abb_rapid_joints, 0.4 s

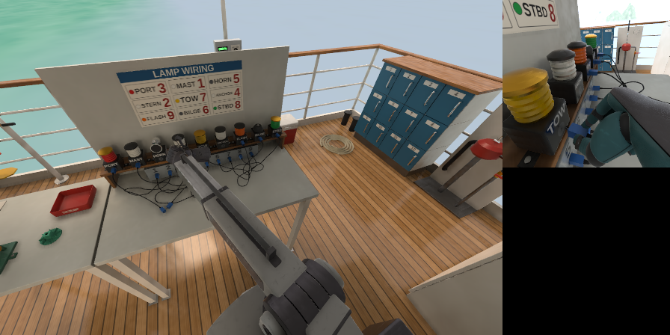R joints -13 85 230 -54 -73 140, 858 23 150, 65 -14 -74, -20 -98 1, 0, tips 18 36 121, 16 61 122, 7 33 70, -8 28 64, -17 31 56. Torso joints 674. Base. Camera 28 136 836, 64 -31 -71, -44 -90 0
MoveAbsJ [-13.1,84.8,229.9,-53.6,-73.2,140.0], vmax, fine, tool0;
g_MoveTo 0.0;
Set_thumb [18.1,36.5,121.3];
Set_index [16.0,60.5,121.9];
Set_middle [6.6,32.7,69.9];
Set_ring [-8.0,28.5,64.3];
Set_little [-17.2,31.1,56.5];
Set_torso [673.5];
Set_base [0.0,0.0,0.0];

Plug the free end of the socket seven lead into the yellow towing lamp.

MoveAbsJ [-12.7,84.6,225.2,-53.5,-70.7,138.2], vmax, fine, tool0;
Set_thumb [22.2,71.5,101.3];
Set_index [23.8,23.0,102.7];
Set_middle [6.6,32.3,70.6];
Set_ring [-8.2,28.5,63.0];
Set_little [-16.7,31.1,57.1];
Set_base [0.0,-0.2,0.0];
